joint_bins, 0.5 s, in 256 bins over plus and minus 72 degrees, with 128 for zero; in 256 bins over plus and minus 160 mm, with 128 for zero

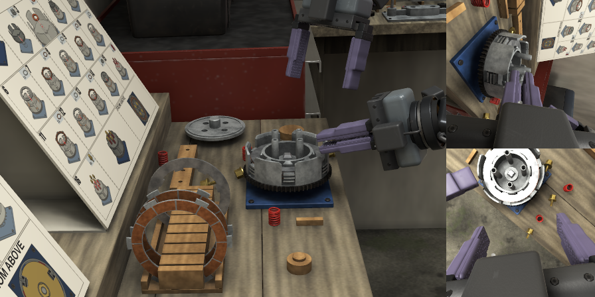R joints -13 -6 3 103 -45 -74 -10, 384 -128 152, 22 26 -94, 77 -64 0, 94. L joints -21 -7 -19 73 -3 16 69, 384 -9 94, 88 -37 -31, 24 -21 95, 6. Torso joints 786. Base. Camera 472 873 468, 6 -92 -40, -100 -5 -5

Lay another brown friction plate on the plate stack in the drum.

128 128 128 128 128 128 128 254 130 137 125 146 135 93 109 26 128 128 128 128
